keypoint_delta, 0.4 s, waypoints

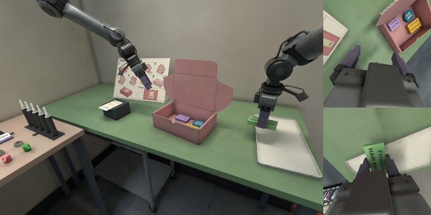R 373 357 543, -2 100 2, 62 0 79, 48. L -89 270 834, 46 88 -11, 5 -15 -99, 94. Base. Camera 445, -3 44 90, 100 7 0

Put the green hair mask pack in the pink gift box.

R384476483501500504496501496 L506486544476495476527495473 B500500500
